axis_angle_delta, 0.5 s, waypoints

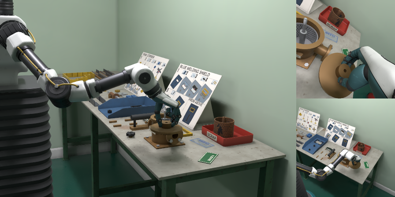R 539 -551 142, 0 0 -100, 100 -8 0, 30, tips 15 23 124, 24 68 125, 6 68 125, -10 42 56, -22 41 51. Base. Camera -55 -1767 577, 38 89 -24, 92 -39 2

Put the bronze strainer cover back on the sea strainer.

position: 2.2 4.9 5.7; rotation: 0.02 0.06 1.00 3.0; gripper: 1.5; thumb: 0.4 3.8 -1.5; index: -0.3 -2.0 -0.6; middle: 0.0 -1.8 -0.8; ring: 0.0 0.0 0.0; little: 0.0 0.0 0.0
base: 0.0 0.0 0.0
